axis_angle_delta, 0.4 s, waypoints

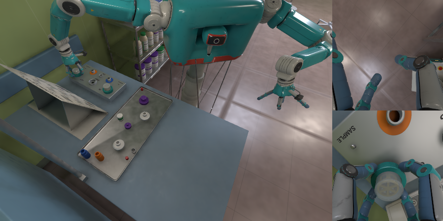R -105 -747 914, 2 1 -100, 84 -54 1, 50, tips 0 -31 123, 33 0 123, 0 33 123, -31 0 123. L 418 273 993, 27 28 -92, 66 -75 -4, 36, tips 0 25 124, 96 0 108, 0 -24 123, -96 0 108. Base. Camera 762 -400 1578, -57 16 -81, 22 98 3

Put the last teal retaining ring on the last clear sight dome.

right position: 0.2 0.1 -0.1; rotation: 0.02 0.01 -1.00 47.0; gripper: 3.5; thumb: 0.0 1.4 -0.5; index: -2.4 0.4 -0.9; middle: 0.3 -2.4 -0.9; ring: 2.0 0.4 -0.8
left position: 0.0 0.0 0.0; gripper: 3.6; index: -0.1 0.0 0.0; middle: 0.0 -0.1 0.0
